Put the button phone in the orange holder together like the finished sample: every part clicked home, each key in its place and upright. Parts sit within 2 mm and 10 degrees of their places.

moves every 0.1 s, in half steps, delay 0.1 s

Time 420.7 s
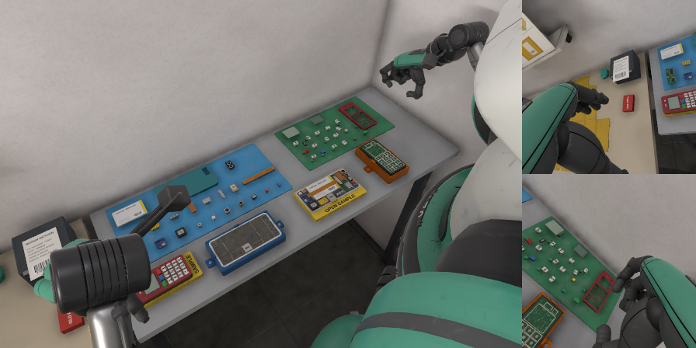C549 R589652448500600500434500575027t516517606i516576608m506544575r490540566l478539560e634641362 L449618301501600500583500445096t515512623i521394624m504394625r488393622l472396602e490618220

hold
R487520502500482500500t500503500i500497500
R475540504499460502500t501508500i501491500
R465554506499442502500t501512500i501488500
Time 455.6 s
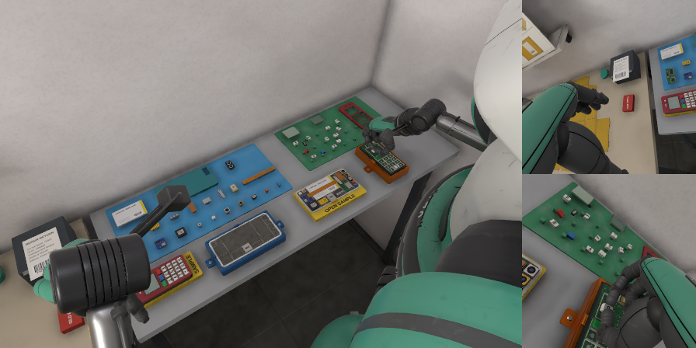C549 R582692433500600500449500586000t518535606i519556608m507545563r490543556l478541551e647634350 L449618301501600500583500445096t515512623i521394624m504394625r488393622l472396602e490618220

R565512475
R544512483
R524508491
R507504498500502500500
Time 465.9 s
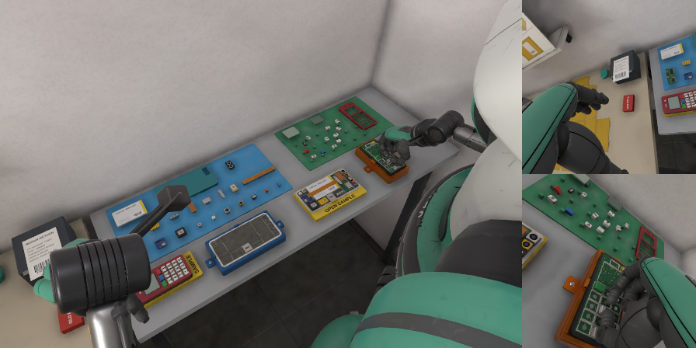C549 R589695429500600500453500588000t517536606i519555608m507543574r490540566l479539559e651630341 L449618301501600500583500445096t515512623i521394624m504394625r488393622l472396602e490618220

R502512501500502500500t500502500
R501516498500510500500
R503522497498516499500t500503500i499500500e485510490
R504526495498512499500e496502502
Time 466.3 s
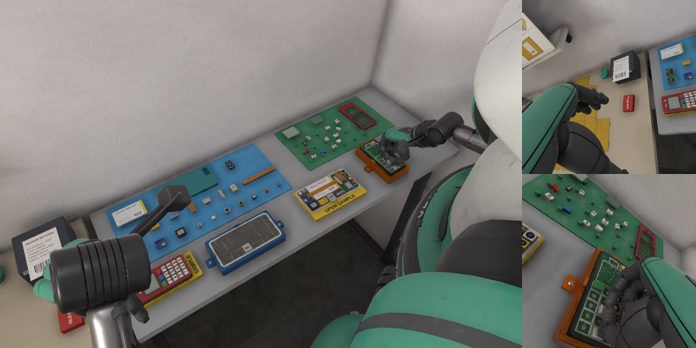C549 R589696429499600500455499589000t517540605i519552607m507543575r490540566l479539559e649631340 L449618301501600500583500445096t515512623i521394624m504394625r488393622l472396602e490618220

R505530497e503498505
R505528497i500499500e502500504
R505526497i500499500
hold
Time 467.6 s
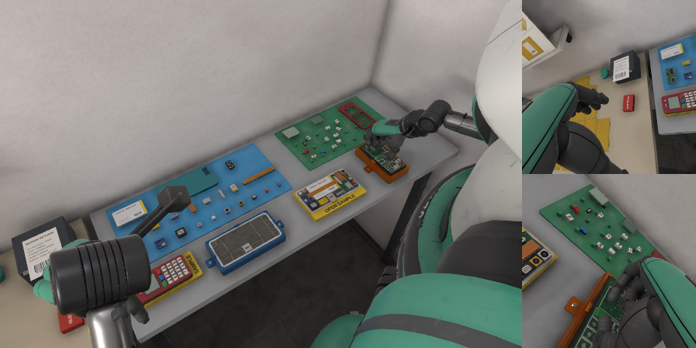C549 R576693435501600499427501569007t518530607i518561608m507543575r490540566l479539559e655624364 L449618301500600500583500445096t515512623i521394624m504394625r488393622l472396602e490618220

R402500544499418502500
R409500543499424502500e438460640
R419500541500430503500e421486601
R424502537500434503500
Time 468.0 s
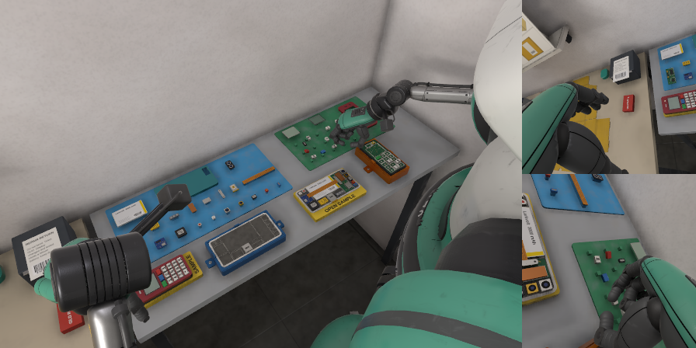C549 R559693443502600499403502525005t518532607i518561608m507543575r490540566l479539559e647616390 L449618301500600500583500445096t515512623i521394624m504394625r488393622l472396602e490618220

R424504537502436501500e392542544
R423508536500436503500e371560525
R424510535500438503500e357544523
R427514532502442501500
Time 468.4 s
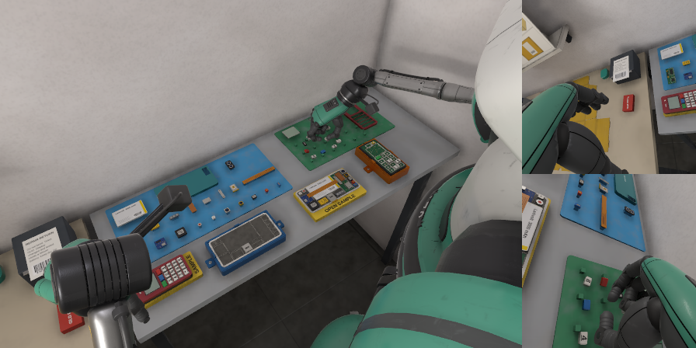C549 R542696452501600499404500473005t518532607i518561608m507543575r490540566l479539559e616625402 L449618301500600500583500445096t515512623i521394624m504394625r488393622l472396602e490618220

R438516528502450501500
R456520523502464501500
R475516513503480500500
R490508505
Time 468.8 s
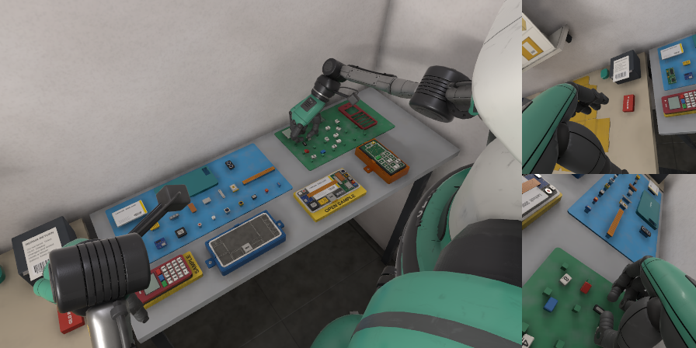C549 R531700456500600499415500447005t518532607i518561608m507543575r490540566l479539559e590621407 L449618301501600500583500445096t515512623i521394624m504394625r488393622l472396602e490618220

hold
hold
hold
R502500501
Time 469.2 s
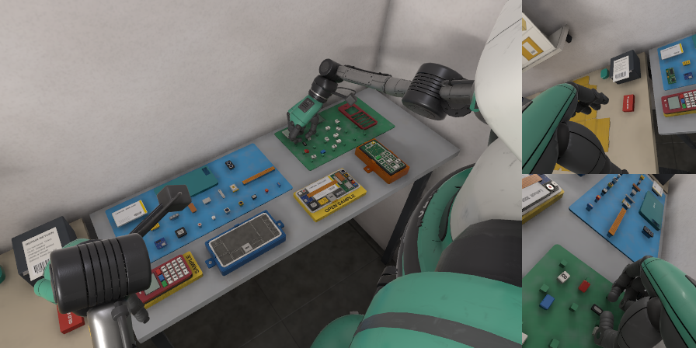C549 R531700456501600500415500447005t518532607i518561608m507543575r490540566l479539559e589621407 L449618301500600500583500445096t515512623i521394624m504394625r488393622l472396602e490618220

R503502500500502500500
R505512494500512500500
R509522489500520500500
R508522491499516502500
R503516497
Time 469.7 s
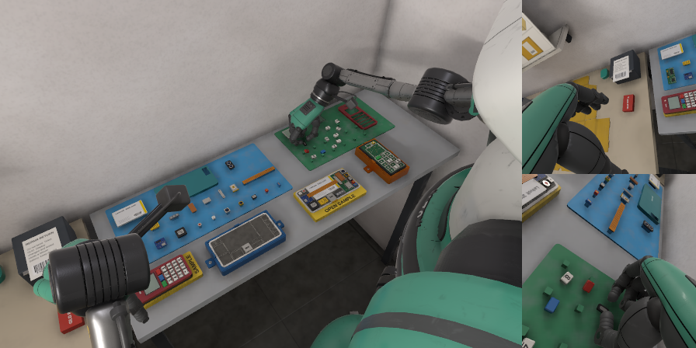C549 R533703455501600500411501455005t518532607i518561608m507543575r490540566l479539559e594624405 L449618301501600500583500445096t515512623i521394624m504394625r488393622l472396602e490618220

R498510499
hold
R499506502
hold
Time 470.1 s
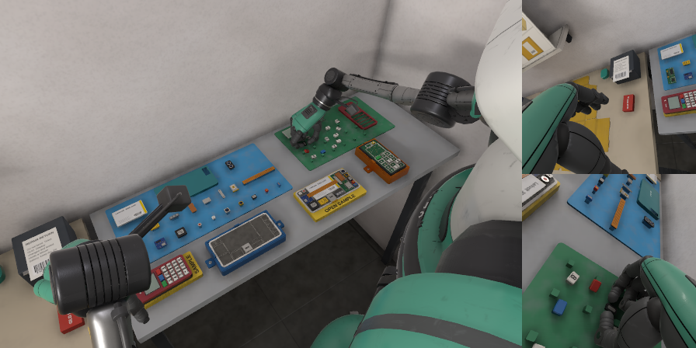C549 R533705454500600499410500456005t518533607i518561608m507543575r490540566l479539559e594624405 L449618301501600500583500445096t515512623i521394624m504394625r488393622l472396602e490618220

hold
hold
R499500502501502498500i500501501
R500496500503502497500t499501500i500498501
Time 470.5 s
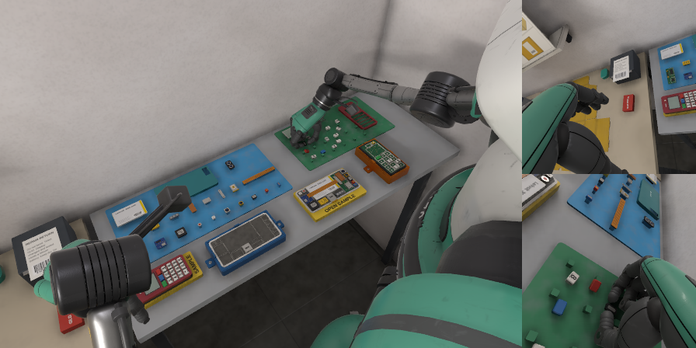C549 R533705454500600499410500456004t518533606i518561607m507543575r490540566l479539559e593624405 L449618301500600500583500445096t515512623i521394624m504394625r488393622l472396602e490618220

Rt500504500i501496501
Rt500504500i500495500
Rt500504500i500494500
Ri500494499
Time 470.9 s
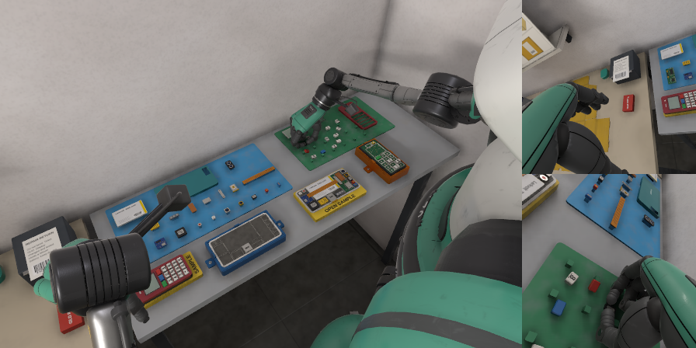C549 R533704454501600500410501457000t518536607i518556608m507543575r490540566l479539559e595625404 L449618301501600500583500445096t515512623i521394624m504394625r488393622l472396602e490618220

Rt500499500i501495499
Rt500500498i500498498m500500499r500500499
Ri501498498m500500497r500500497l500500498
R500500500
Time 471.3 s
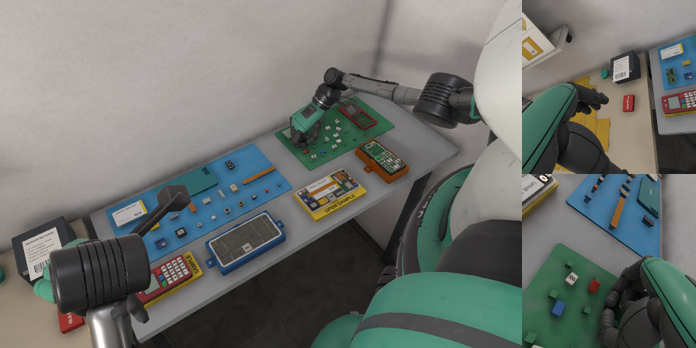C549 R533704454501600500410501457000t517535606i519554608m507543574r490540566l479539559e595625404 L449618301501600500583500445096t515512623i521394624m504394625r488393622l472396602e490618220

Rt501503499i501497499m500500497r500500497l500500497
Rm500500497r500501498l500501498
Rm500500497r500501498
hold
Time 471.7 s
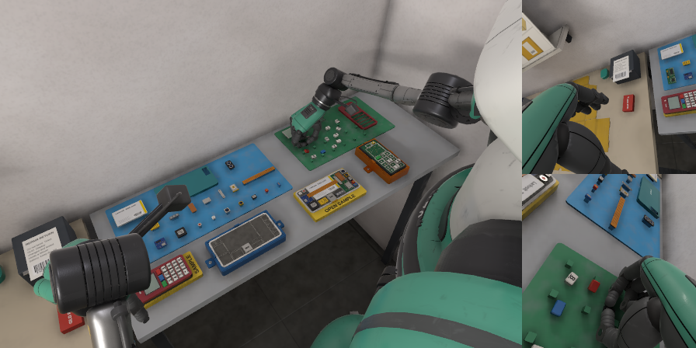C549 R532704454501600500410501457000t518535606i519554608m507544570r491540562l479539556e595625405 L449618301501600500583500445096t515512623i521394624m504394625r488393622l472396602e490618220

R500498500
R500490500
R504478501500502500500
R520466499500518500500
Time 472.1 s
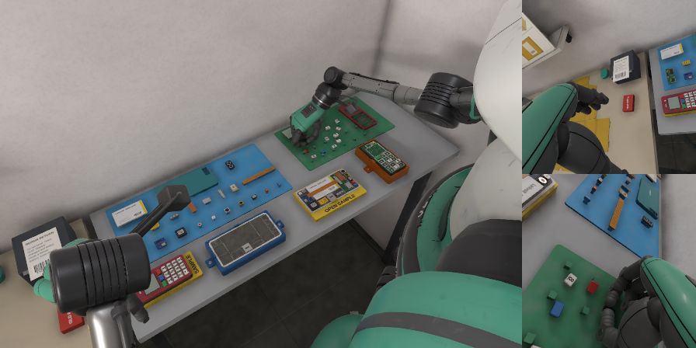C549 R533702455501600500410501457000t518535606i519554608m507543569r491541561l479540556e597625405 L449618301501600500583500445096t515512623i521394624m504394625r488393622l472396602e490618220

R539460492500536500500
R560464486500556500500
R575474484499570502500t501504498m500500499r499501498l500500499
R582482482499578502500t501505498i500496498m500501498l500501498
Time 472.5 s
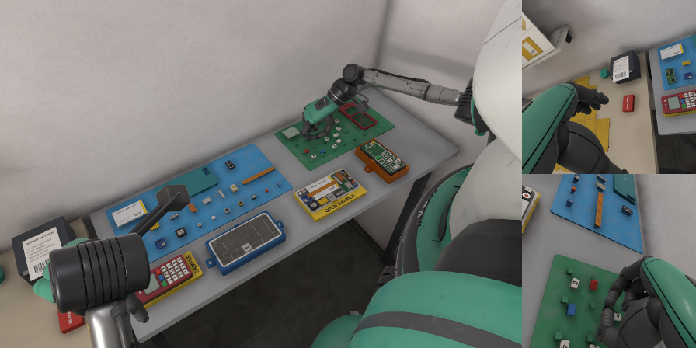C549 R544695452502600500400502494000t518535606i519554608m507543569r490541561l479540556e624624400 L449618301501600500583500445096t515512623i521394624m504394625r488393622l472396602e490618220

R584488481497582500500t501506498m500500497r500500497
R585492479500586500500t501506497i501495497m500500497r500501497l501501498e601472443
R587496480500590500500i501495497m500500497l500501498e579506413
R585498485500584500500r500501498l500501498e550536395
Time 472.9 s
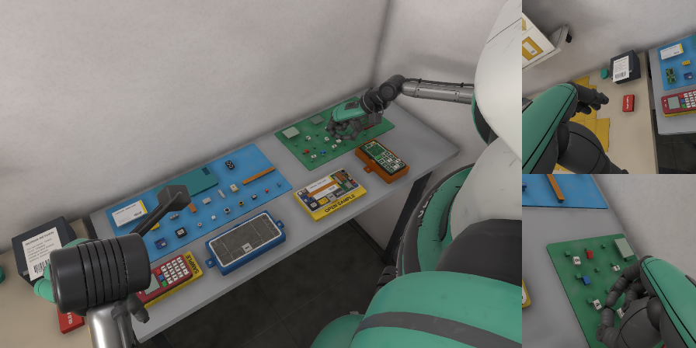C549 R560693448501600500411501547000t518535607i519554608m507544565r490542558l479541553e643619392 L449618301501600500583500445096t515512623i521394624m504394625r488393622l472396602e490618220

R579502489500576500500m500501498r500501498e523550392
R563508492501560498500e504544410
R546516493501544498500
R525514496500526497500
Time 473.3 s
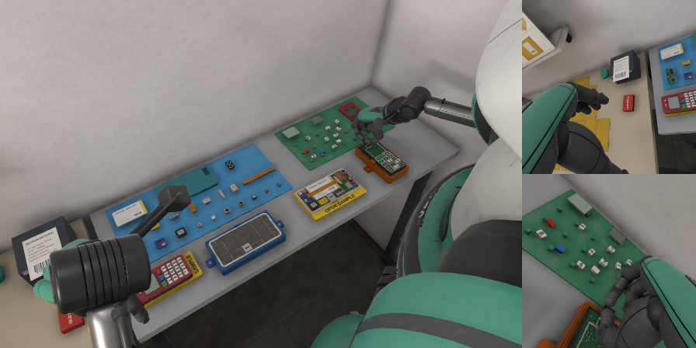C549 R576693445500600500447500585000t518535607i519554608m507545563r490543556l478542552e649628368 L449618301501600500583500445096t515512623i521394624m504394625r488393622l472396602e490618220

Rl500500499
Rt500504498i500497498
Rt500503499i500498499m500500502r500499502l501499501
R501502498500500500500m500499503r500499503l501499503
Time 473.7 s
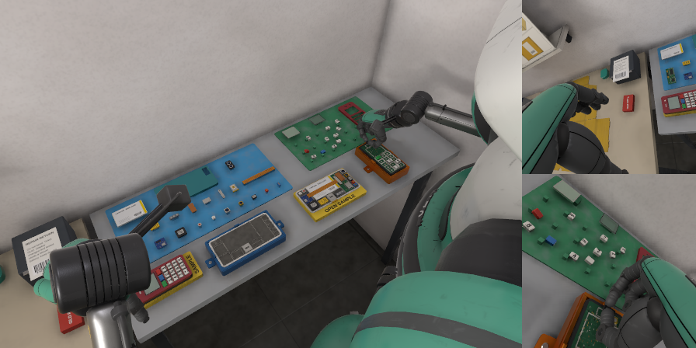C549 R577694445501600500451501587000t518535607i519554608m507545563r490543556l478542551e648630366 L449618301501600500583500445096t515512623i521394624m504394625r488393622l472396602e490618220

R501506498m500499504r500499503l501499503
R501512496t501503498
R500512497
Rr500500501l500500501
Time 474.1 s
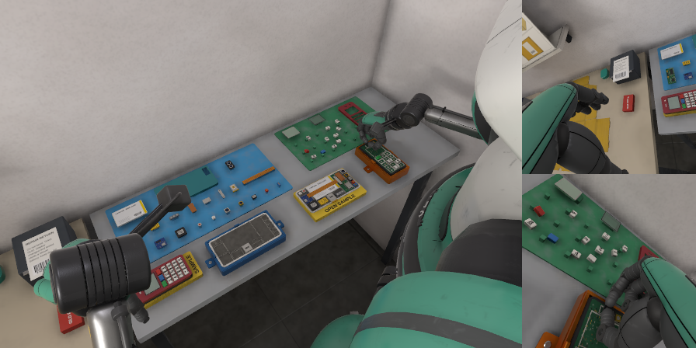C549 R577696445500600500451501587000t518535607i519554609m507544567r490542559l479541554e648630366 L449618301501600500583500445096t515512623i521394624m504394625r488393622l472396602e490618220

R500504500t500501499i500499499
Rt499500500i500501500r500500499l500500499
Rt500499500r500500499l500500499
Rt500498500i500502500
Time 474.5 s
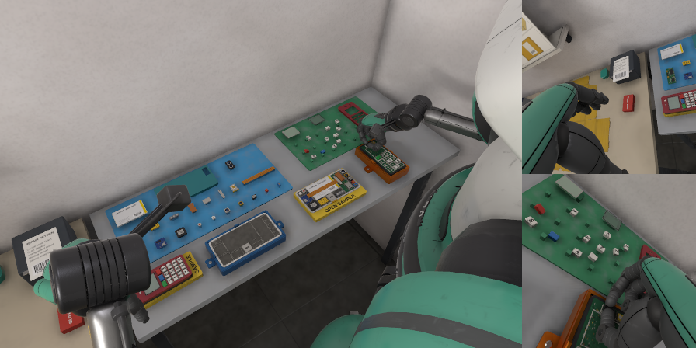C549 R577697445501600500451501587000t517535606i519555608m507544567r490542559l478541554e648630365 L449618301501600500583500445096t515512623i521394624m504394625r488393622l472396602e490618220

R500496500
R500490500t500501500i500498499m500500506r500499506l501499505
R503490500t500505500i501495499m499500507r500498507l501498506
R509496502
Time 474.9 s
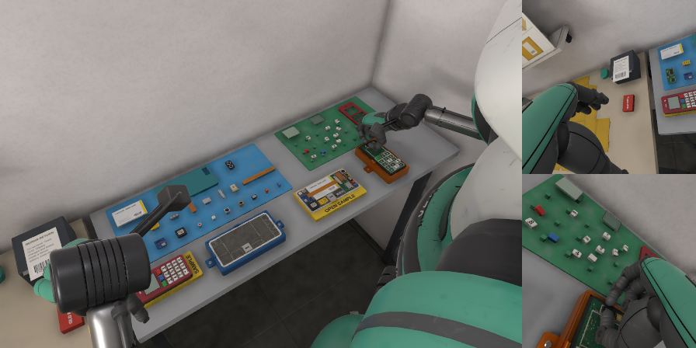C549 R577696445500600500451500587000t518534606i519555608m507543570r490541562l479540556e648630365 L449618301501600500583500445096t515512623i521394624m504394625r488393622l472396602e490618220

R509504502t500504500i500497500
R504510501t500504500m500500501
R500514500500508500500
R501520498500518500500t500504500
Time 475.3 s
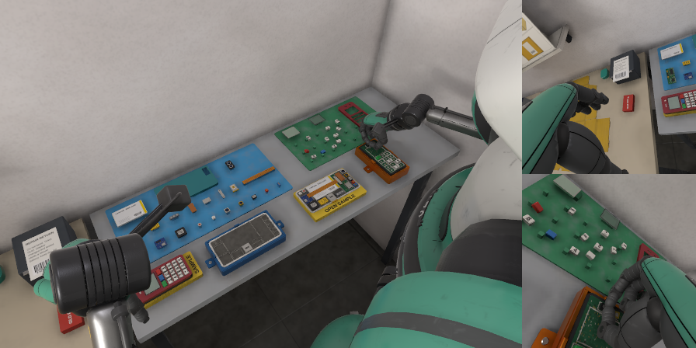C549 R578696445500600500453500588000t517539606i519551607m506543574r490540566l479539559e648631365 L449618301500600500583500445096t515512623i521394624m504394625r488393622l472396602e490618220

R501526498500516500500
R503532500498508499500
R503532500t501500500i500499501m500500499
R504532498t501503499i500497500m500500497r500500498l500501498
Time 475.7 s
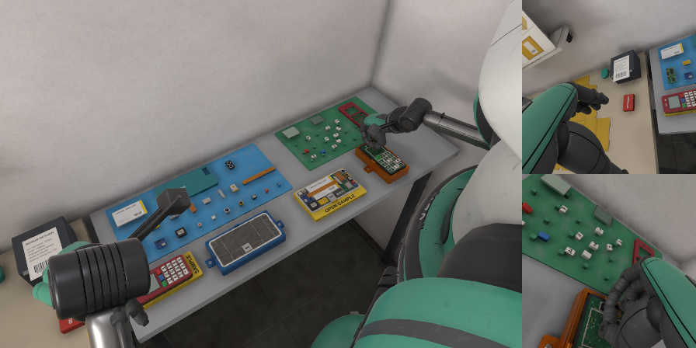C549 R578697445500600501460499591000t517540605i520551606m506543574r490540566l479539559e646633362 L449618300500600501583500445096t515512623i521394624m504394625r488393622l472396602e490618220

Rr500500497l501500497
Ri500497500m500500497
Rm500500498r500500498l501500498
R504514498t501503501i500499501
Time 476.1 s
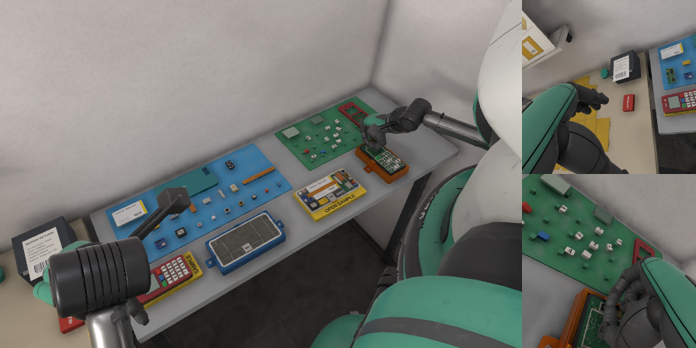C549 R578697445499600501460499591000t517539603i520550605m506544571r490540563l479539557e646633362 L449618300501600500583500445096t515512623i521394624m504394625r488393622l472396602e490618220

R503494497t500501502i499503503m500500501r500500501l500500501
R486482504496514502500t500493503i498511503m500500502r500500502l500500503
R461476514496532507500t500486502i498517502
R433480521498552511500t499481501i497520501m500500502r500500502
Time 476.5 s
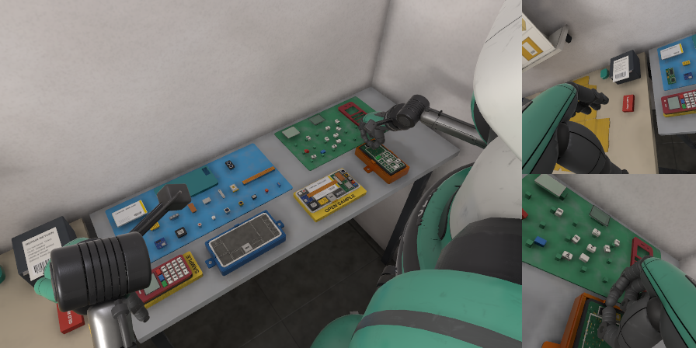C549 R576695446499600499466501594000t517537606i518557608m506544572r491540564l479539558e645634362 L449618301500600500583500445096t515512623i521394624m504394625r488393622l472396602e490618220

R413488530500568516500t498483502i498518500m500500502l500500501
R399494533500580518500t498488502m500500502e350558504
R389498533501584520500t499494500r499501501e354536523
R384502531505586518500e367510548
